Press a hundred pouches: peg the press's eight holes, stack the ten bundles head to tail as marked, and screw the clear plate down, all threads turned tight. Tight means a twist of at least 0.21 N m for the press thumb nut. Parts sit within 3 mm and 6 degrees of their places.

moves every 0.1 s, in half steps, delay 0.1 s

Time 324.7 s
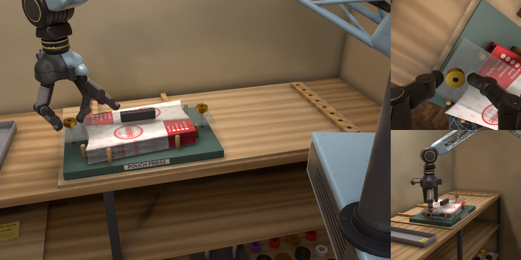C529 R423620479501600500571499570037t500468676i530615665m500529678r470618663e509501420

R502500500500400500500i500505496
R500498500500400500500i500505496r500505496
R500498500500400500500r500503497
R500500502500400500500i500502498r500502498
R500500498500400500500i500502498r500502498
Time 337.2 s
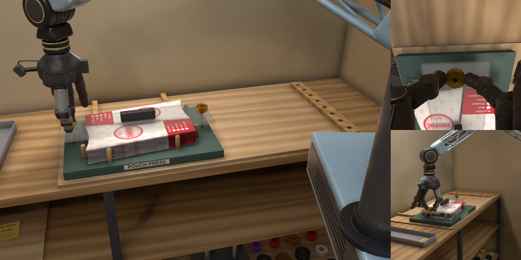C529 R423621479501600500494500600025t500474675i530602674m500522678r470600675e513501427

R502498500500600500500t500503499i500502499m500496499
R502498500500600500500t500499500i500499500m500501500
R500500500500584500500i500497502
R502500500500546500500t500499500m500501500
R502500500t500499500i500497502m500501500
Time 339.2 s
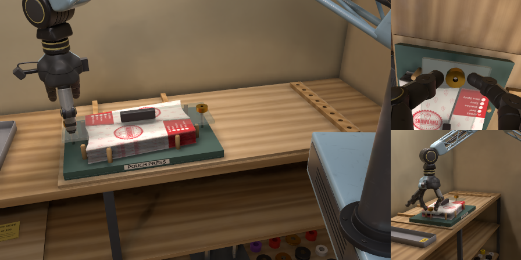C529 R423621479501600500458500591036t500469676i530624657m500529678r470623658e515502430

R502500498500400500500e521508536
R502500500500402500500
R502500500500404500500
R500500498498404500500
R498500498498404500500
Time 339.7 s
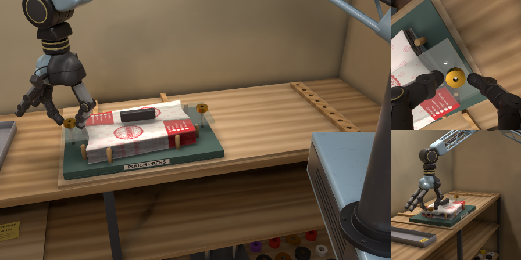C529 R423621479501600501404500527036t500469676i530625657m500529678r470625657e520503438

R500500500500404500500
R500498500500404500500
R502500498500404500500
R502500500500404500500
R502500498500404500500
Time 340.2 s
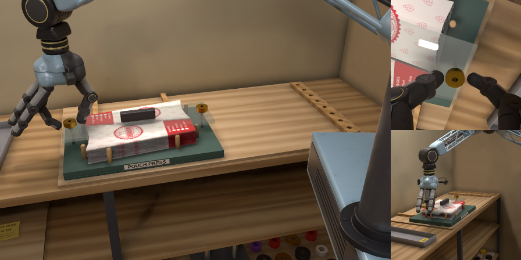C529 R423621479501600500416501446036t500469676i530625657m500529678r470625657e523506444

R502498498500402500500
R500500500500402500500
R502500502500404500500
R500500498498404500500
R502500498498404500500
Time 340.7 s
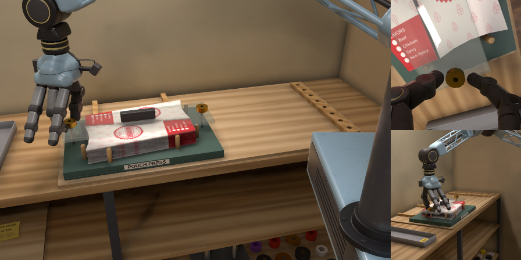C529 R423621479501600500485501401036t500469676i530625657m500529678r470625657e526510450

R500500500500404500500t500502500m500497500
R502500500500406500500t500504500m500495500
R502498500500408500500t500504500
R502498500500430500500t500504500m500496500
R500500498500464500500t500501499i500499501m500497499r500499501
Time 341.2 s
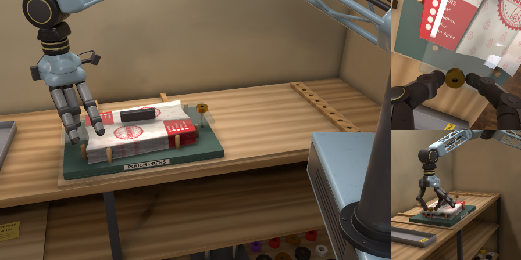C529 R423621479502600500563499422030t500471676i530625657m500525678r470625657e529514455

R500500498500514500500t500504499i500496504m500493498r500494505e502502502
R500500500500558500500t500507498i500493506m500489496r500493506
R500500500500586500500t500507498i500492507r500493506
R500500500500594500500t500508498i500490508m500488496r500492506
R500498500500594500500t500508498i500492506r500492506
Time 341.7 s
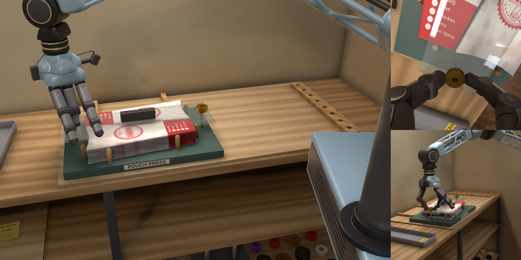C529 R423621478502600500549499413026t500473675i530617663m500522677r470619662e529514454

R500498500500594500500r500492506
R500500500500594500500i500495503r500492505
R500498500500596500500r500492505
R502498500500596500500
R502500500500598500500i500496502r500493504
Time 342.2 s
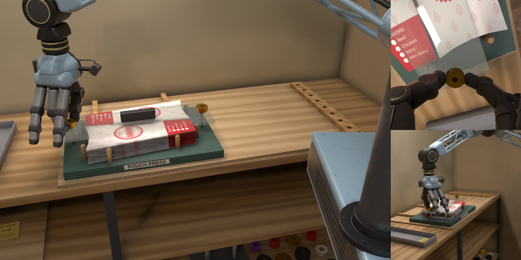C529 R423621479501600500469500405025t500473675i530608670m500522677r470607671e526509449

R500500500500598500500i500494503
R500498500500596500500
R500498500500596500500i500494503r500497501e488488479
R502500500500596500500i500494503
R502500500500598500500i500494503r500498501
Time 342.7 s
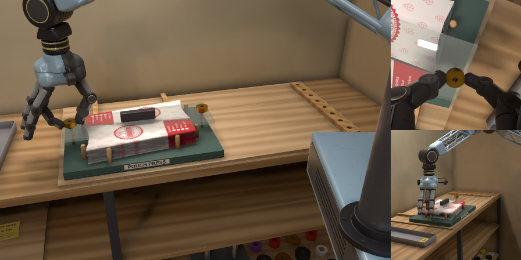C529 R423621479500600500408500460025t500474675i530602673m500522677r470600674e522506443

R502498500500598500500i500495502r500496501
R502498500500596500500
R502500500500596500500
R500500500500596500500
R500500500500598500500
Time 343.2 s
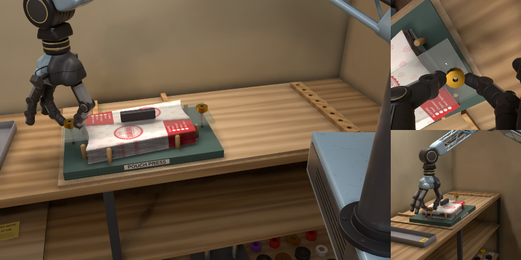C529 R423621479500600500409500542025t500474675i530595676m500522677r470594676e519503437

R500498498500598500500
R502498498500598500500
R502500500500598500500
R502500500500600500500
R500498500500600500500
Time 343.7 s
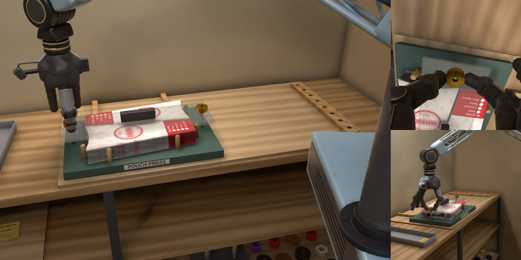C529 R423621479500600500472500596025t500474675i530595676m500522677r470594676e515501429

R500498498500600498500m500489497
R500500498500602500500t500503499m500495499
R500500498500602500500t500500499m500499500
R502498500500592500500t500499500m500500499
R502500500500558500500t500499500m500500499
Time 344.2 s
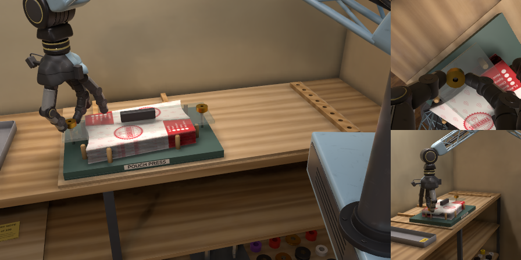C529 R423621479501600500557499582026t500473675i530595676m500523678r470594676e510501422

Rt500499500m500501500
Rt500498500i500502499m500502500r500502499
Rt500496500m500503500
hold
Rt500498500i500510495m500503500r500510495
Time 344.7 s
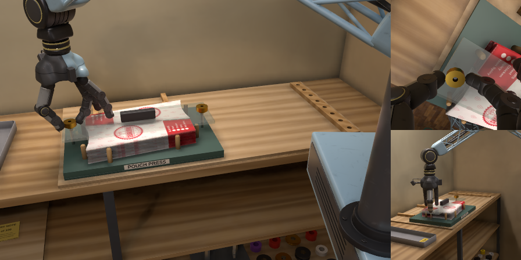C529 R424621479501600500576499565031t500471675i530596676m500526677r470595675e509501419

Ri500519489r500515492
R500498500500476500500i500520488r500521487
R500498502500438498500i500518488r500515490
R500498502500410498500i500512491r500511492
R500498502500400500500i500507494r500507495
